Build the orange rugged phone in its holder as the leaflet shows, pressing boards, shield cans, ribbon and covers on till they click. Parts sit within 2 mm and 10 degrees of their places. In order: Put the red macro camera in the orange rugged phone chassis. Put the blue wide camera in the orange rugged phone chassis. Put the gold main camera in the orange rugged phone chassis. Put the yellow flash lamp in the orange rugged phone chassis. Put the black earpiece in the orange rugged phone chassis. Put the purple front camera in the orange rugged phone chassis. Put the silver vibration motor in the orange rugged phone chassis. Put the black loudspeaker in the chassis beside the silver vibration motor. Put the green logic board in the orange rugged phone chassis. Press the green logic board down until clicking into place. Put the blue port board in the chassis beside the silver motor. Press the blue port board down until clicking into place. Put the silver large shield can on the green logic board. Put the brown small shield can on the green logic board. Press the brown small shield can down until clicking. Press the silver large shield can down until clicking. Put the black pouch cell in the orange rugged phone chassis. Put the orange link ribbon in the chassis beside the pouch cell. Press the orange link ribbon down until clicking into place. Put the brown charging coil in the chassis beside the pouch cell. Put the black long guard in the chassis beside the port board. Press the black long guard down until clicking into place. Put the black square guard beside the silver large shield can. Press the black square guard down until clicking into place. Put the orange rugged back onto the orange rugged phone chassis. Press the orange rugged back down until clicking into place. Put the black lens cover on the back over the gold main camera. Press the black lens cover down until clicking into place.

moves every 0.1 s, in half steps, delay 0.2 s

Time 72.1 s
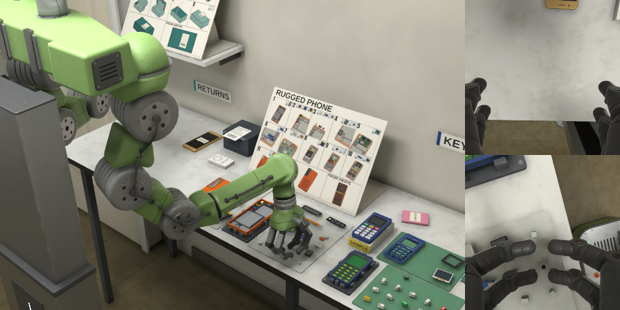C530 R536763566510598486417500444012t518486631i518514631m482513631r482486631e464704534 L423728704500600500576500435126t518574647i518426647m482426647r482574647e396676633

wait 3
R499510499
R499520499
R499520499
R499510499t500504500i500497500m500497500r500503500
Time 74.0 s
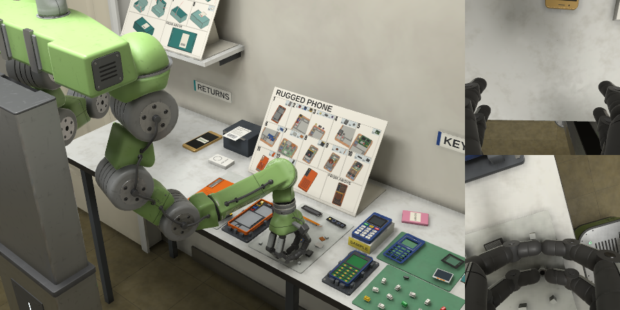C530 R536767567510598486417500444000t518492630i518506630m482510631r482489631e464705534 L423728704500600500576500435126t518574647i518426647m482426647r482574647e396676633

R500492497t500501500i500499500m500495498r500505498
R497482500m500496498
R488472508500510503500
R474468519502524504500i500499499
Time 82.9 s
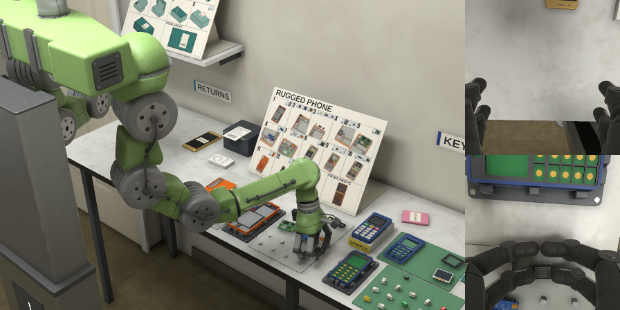C530 R553766569514599490442500419000t518490628i518506627m482516631r482484631e476703539 L423728704500600500576500435126t518574647i518426647m482426647r482574647e396676633

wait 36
R499490499
R497482500
R489470506
R474466514500500503500
R456476524499502504500
R438490538499504507500
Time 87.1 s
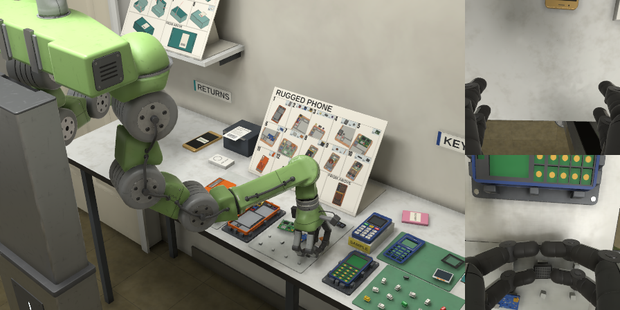C530 R552763570514599490442500419000t518490628i518506627m482516631r482484631e475703539 L424728704500600500576500435126t518574647i518426647m482426647r482574647e396676633

R420498551497504509500
R406500560497504509500
R397500563499506510500
R397498563498506511500
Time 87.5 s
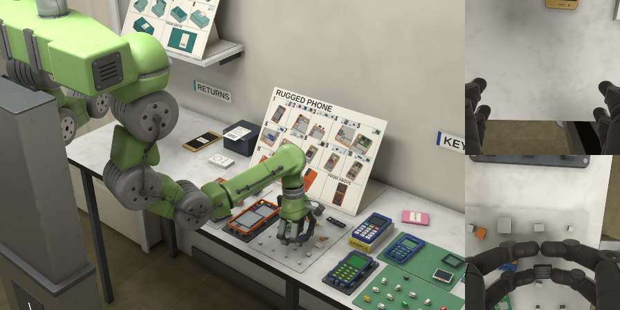C530 R540760577510599489440497420000t518490628i518506627m482516631r482484631e471702539 L423728704500600500576500435126t518574647i518426647m482426647r482574647e396676633

R397498563498504511500
R399502561498504511500
R411502554499504510500
R425502545500504508500
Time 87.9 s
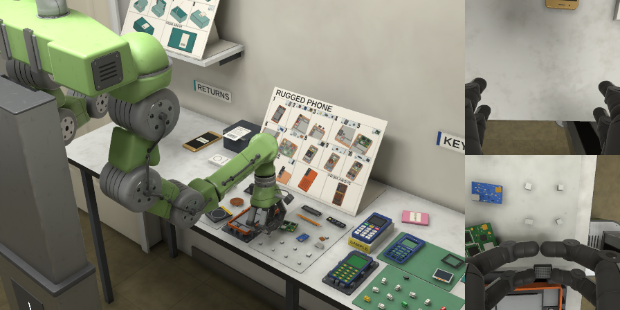C530 R518760590503599486438491422000t518490628i518506627m482516631r482484631e466702541 L423728704500600500576500435126t518574647i518426647m482426647r482574647e396676633

R446508532500504508500
R464512521
R482508511
hold
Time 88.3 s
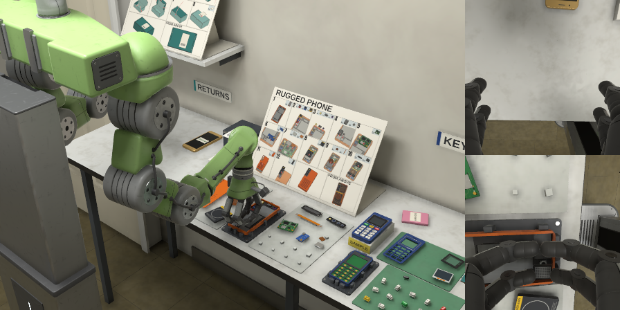C530 R502761600497599485437487424000t518490628i518506627m482516631r482484631e464702543 L423728704500600500576500435126t518574647i518426647m482426647r482574647e396676633

hold
hold
hold
hold
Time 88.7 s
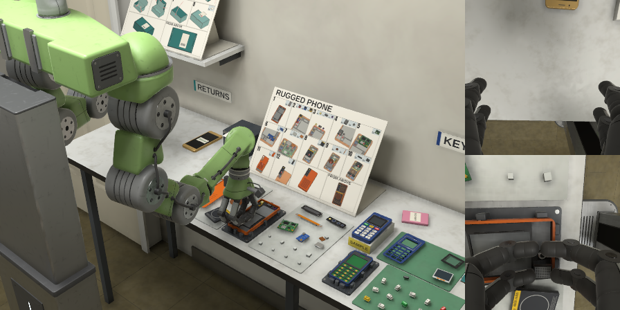C530 R500762602496599485436486424000t518490628i518506627m482516631r482484631e464703544 L423728704500600500576500435126t518574647i518426647m482426647r482574647e396676633

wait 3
R500504497
R499508499
R499508499
R499504499
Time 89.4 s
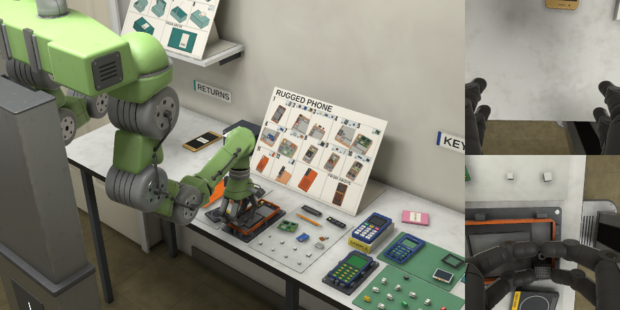C530 R500763602496599485436486424000t518490628i518506627m482516631r482484631e464703544 L423728704500600500576500435126t518574647i518426647m482426647r482574647e396676633

R500504497
R500504497
R501502499
R501500499i500501500
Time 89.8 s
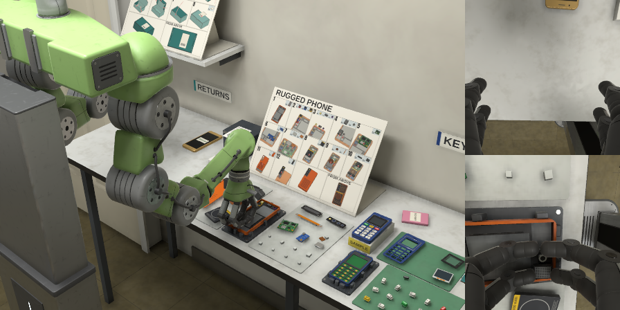C530 R500764602496599485436486424000t518490628i518506626m482516631r482484631e464703544 L423728704500600500576500435126t518574647i518426647m482426647r482574647e396676633

R501500499t500498501i500503502m500493497r500507497
R501500499t500495502i500508503m500498498r500502498
Rt500493503i500511504m500502500r500498500
Rt500494502
Ri500506501m500502500r500497500
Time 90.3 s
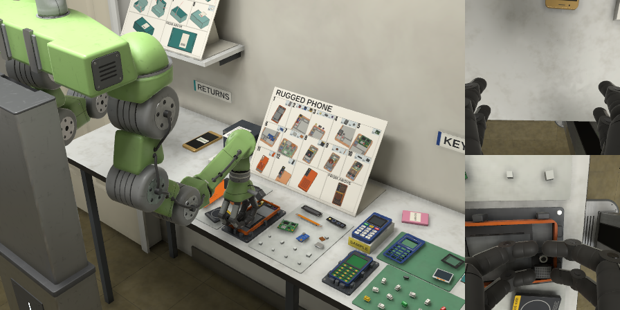C530 R500764602496599485436486424005t518488629i518509628m482516631r482484631e464703544 L423728704500600500576500435126t518574647i518426647m482426647r482574647e396676633

R500500497m500502500
Rr500499500
hold
R499494499
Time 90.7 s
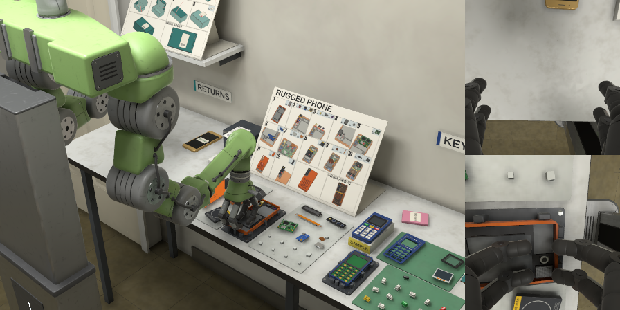C530 R501765602496599485436486424021t518482631i518518630m482518630r482482631e464703544 L423728704500600500576500435126t518574647i518426647m482426647r482574647e396676633

R499488499
R500480497
R500476497
R501474499m500499500
R499478499
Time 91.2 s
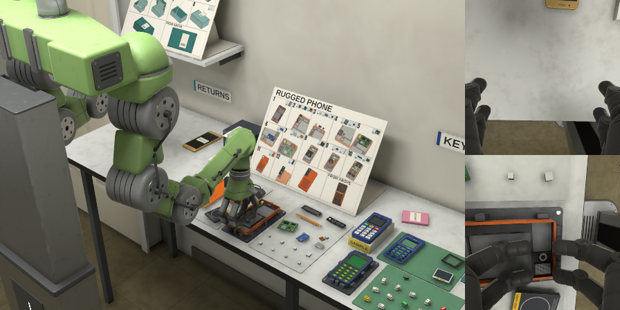C530 R500763602496599485436486424021t518482631i518518630m482519630r482481631e464703544 L423728704500600500576500435126t518574647i518426647m482426647r482574647e396676633

R500486497
R500494497
hold
hold
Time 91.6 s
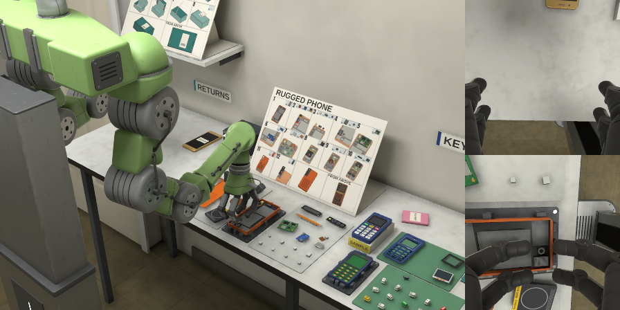C530 R500758602496599486436486424021t518482631i518518630m482518630r482481631e464701544 L423728704500600500576500435126t518574647i518426647m482426647r482574647e396676633

hold
R513498498503498500500t500494500i500506500m500506500r500494500
R528498499503494500500t500489501i500511500m500512500r500489500
R551498501507490498500t500488500i500512500m500512500r500488500
R571500500510488498500
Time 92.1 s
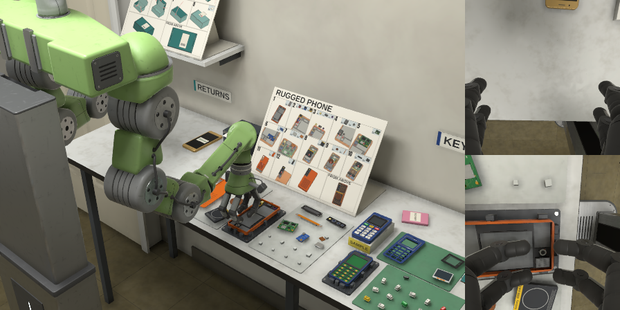C530 R502758602496599486437487423027t518478631i518521630m482521630r482479631e464701544 L423728704500600500576500435126t518574647i518426647m482426647r482574647e396676633

R595504501511486497500t500497499m500504500
R608508502513482495500
R600516501513482495500
R585524500511486497500
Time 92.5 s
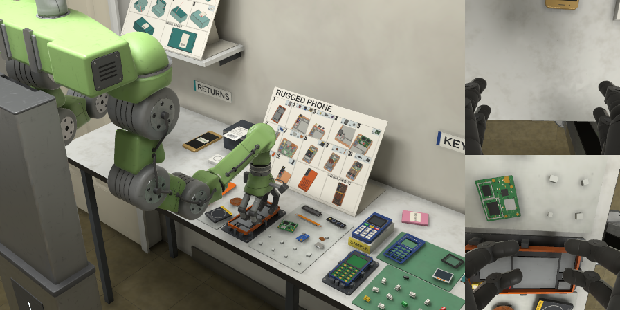C530 R518759603498600492445492417047t518469630i518531630m482531630r482469631e470701547 L423728704500600500576500435126t518574647i518426647m482426647r482574647e396676633

R561524499510490498500
R540518499507494498500
R518510498
R507502498
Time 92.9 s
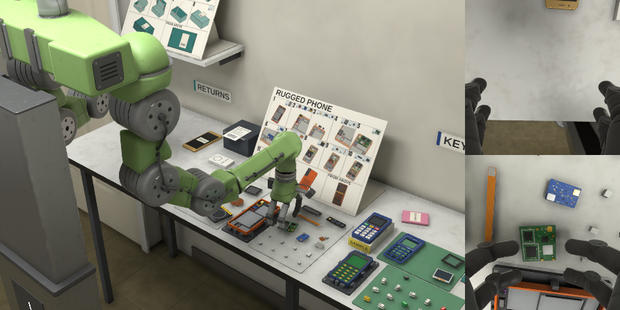C530 R535764603499600499453499412047t518469630i518531630m482531630r482469631e478700551 L424728704500600500576500435126t518574647i518426647m482426647r482574647e396676633

hold
R499498499
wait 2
R499510499
R499520499
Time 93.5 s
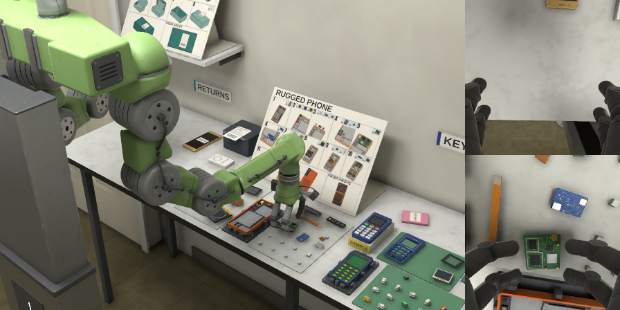C530 R536764603500600500453500412047t518469630i518531630m482531630r482469631e479701551 L423728704500600500576500435126t518574647i518426647m482426647r482574647e396676633

R499518499
R499510499t500502500i500497500m500497500r500503500
R499504499t500504500i500495500m500495500r500505500
Rt500506500r500505500
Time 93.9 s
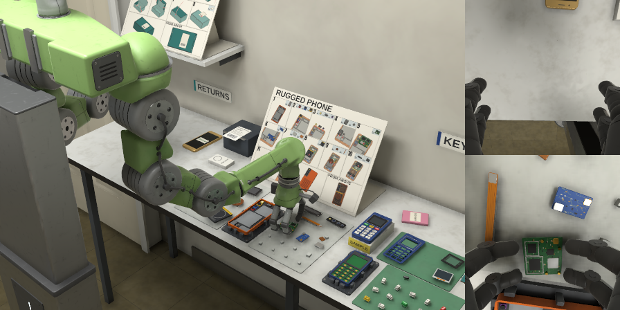C530 R536767603500600500453500412047t518469630i518531630m482531630r482469631e480701551 L423728704500600500576500435126t518574647i518426647m482426647r482574647e396676633

Rt500505500i500495500m500495500r500505500
Rt500499500i500498500m500500501r500505500
Rt500501499i500497499m500497499r500503499
Rt500503499i500494498m500494498r500505498
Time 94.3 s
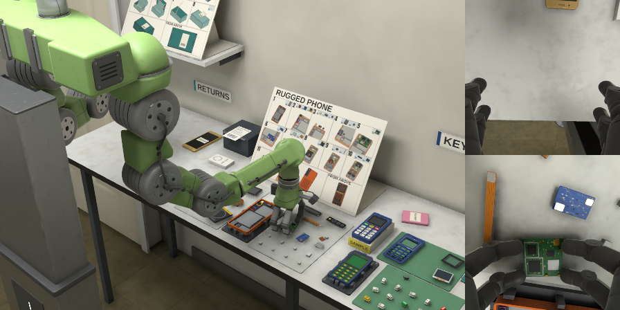C530 R536768604500600500453500412039t518473631i518527631m482527631r482473631e479701551 L423728704500600500576500435126t518574647i518426647m482426647r482574647e396676633

Rt500503499
Rr500506498
Rt500504498i500493497m500493497r500507497
Ri500492497m500492497r500508497
Rt500505498m500491496r500509496
hold
R500498497
R500492497
R497482500
R490470507501504499500
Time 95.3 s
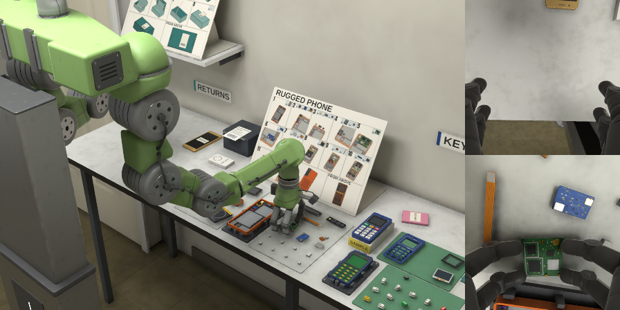C530 R536768603500600500453500412039t518473630i518527631m482527631r482473631e479701551 L423728704500600500576500435126t518574647i518426647m482426647r482574647e396676633

R479466519503508500500
R464474532506512500500
R452486546507518501500
R447494551507520501500
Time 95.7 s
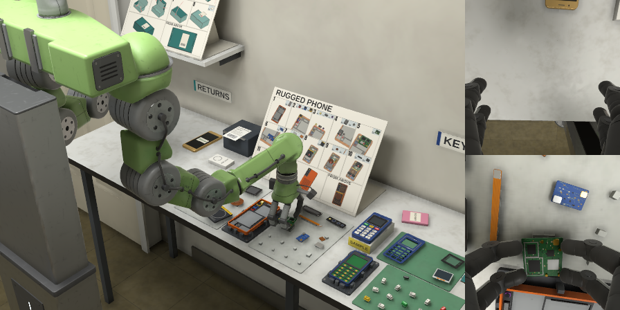C530 R534763605500600501451501413038t518473630i518527631m482527631r482473631e478701551 L423728704500600500576500435126t518574647i518426647m482426647r482574647e396676633

R447498551507520501500
R457506540506516500500
R471510525504512501500
R485508513
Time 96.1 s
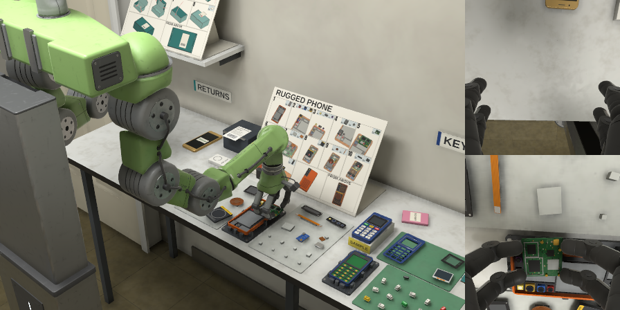C530 R524761616500600506440505420038t518473630i518527631m482527631r482473631e475702552 L423728704500600500576500435126t518574647i518426647m482426647r482574647e396676633

hold
hold
hold
hold
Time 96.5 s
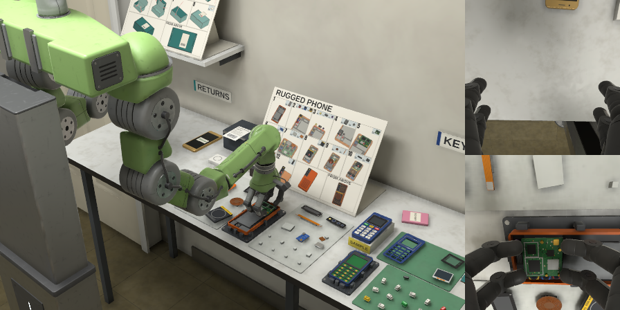C530 R520763620500600507435506424038t518473630i518527631m482527631r482473631e473703553 L423728704500600500576500435126t518574647i518426647m482426647r482574647e396676633

hold
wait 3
R499502499
R499506499499500499500
R500508500
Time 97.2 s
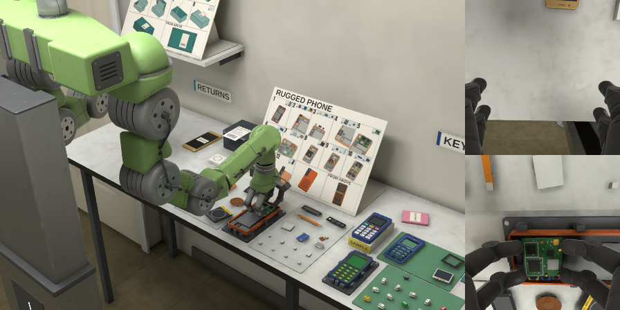C530 R520763620500600507435506424038t518473630i518527631m482527631r482473631e474703553 L423728704500600500576500435126t518574647i518426647m482426647r482574647e396676633

R500506500
R500506500
R499504499
R498502496
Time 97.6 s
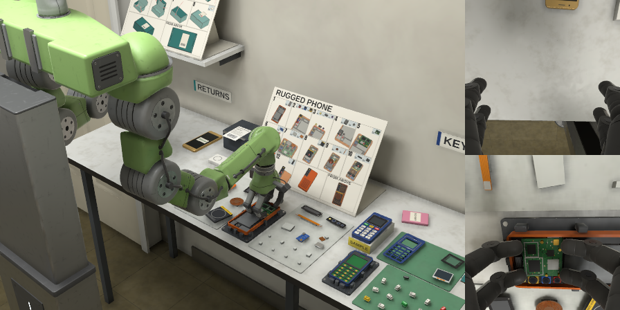C530 R520765620501600507435505424038t518473630i518527631m482527631r482473631e474703554 L423728704500600500576500435126t518574647i518426647m482426647r482574647e396676633

R498500493t500504499i500493498m500493498r500507498
Rt500501499i500498499m500498499r500502499
Rt500499500i500501500m500501500r500499500
R500500497i500502500m500502500
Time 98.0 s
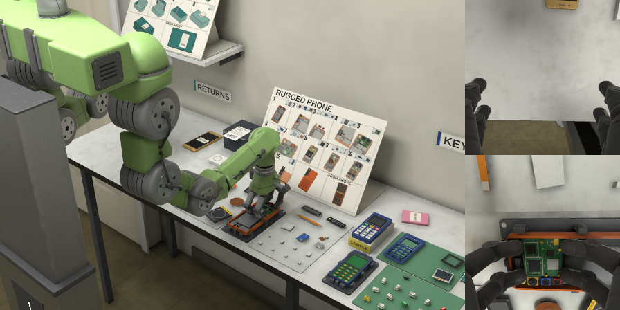C530 R520765620501600507436506424038t518472630i518527631m482527631r482473631e473703553 L423728704500600500576500435126t518574647i518426647m482426647r482574647e396676633

Rt500498500i500503500m500503500r500498500
Rt500498500r500498500
Rt500498500
Rt500498500i500503501
R500498497
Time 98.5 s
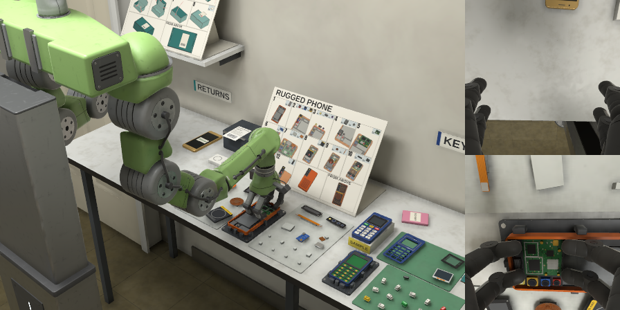C530 R520765619501600507435506424041t518471630i518528630m482529631r482471631e473703553 L423728704500600500576500435126t518574647i518426647m482426647r482574647e396676633

R500494497
R500488497t500497501i500505501m500502500r500498500
R500480497t500495504i500509505m500506504r500493504e501488501 Le501502501
R499476499t500496504i500506504r500494504
R499474499t500498503i500503503
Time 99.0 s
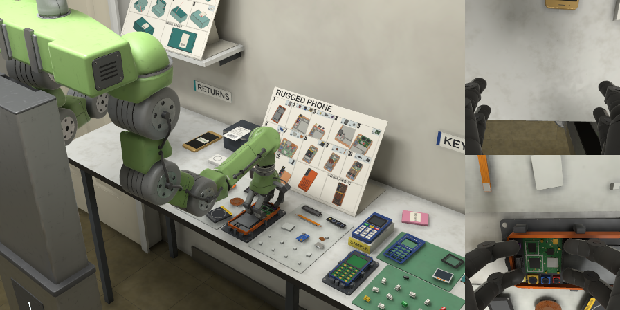C530 R520764619501600507435506424048t518468631i518531631m482531631r482470631e473703553 L423728704500600500576500435126t518574647i518426647m482426647r482574647e396676633

R499476499i500500501
R501484499
Ri500499500
R500498497t500500501
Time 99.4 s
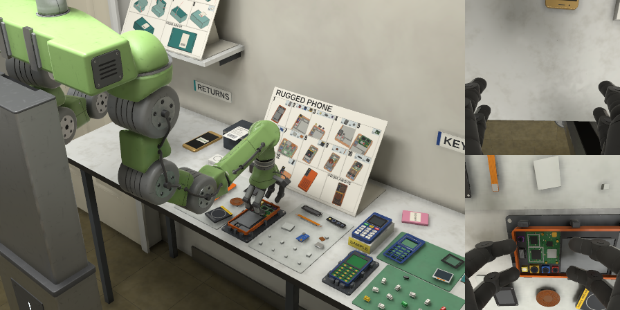C530 R520759619501600507435506424055t518465634i518536635m482535635r482465635e473701553 L423728704500600500576500435126t518574647i518426647m482426647r482574647e396676633

hold
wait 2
R499490499
R500482500t500498502i500503504m500503504r500497504
R507480504500500492500t500492510i500508511m500508512r500492511
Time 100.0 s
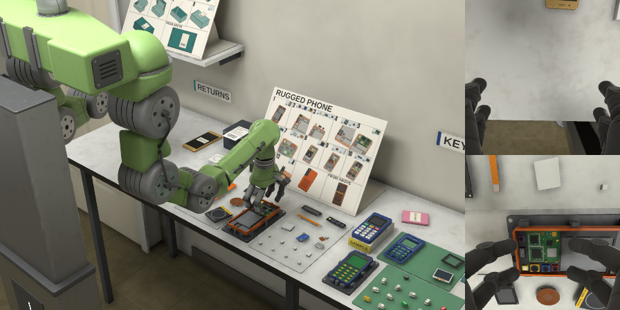C530 R520759619501600507435506424054t518465635i518535635m482535635r482465635e473701553 L423728704500600500576500435126t518574647i518426647m482426647r482574647e396676633

R517486508495500482500t500491511i500509511m500509511r500491511
R530492517492500468500t500494507
R538498524490500461500i500502502
R533502523492498462500
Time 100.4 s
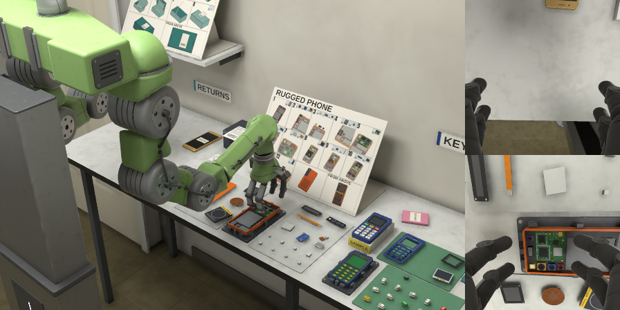C530 R523755621509599504436509424072t518457646i518545646m482545646r482455646e473700554 L423728704500600500576500435126t518574647i518426647m482426647r482574647e396676633

R523506513495498473500t500498500
R512510505498498485500
R503512500500500494500t500499500
R500512497
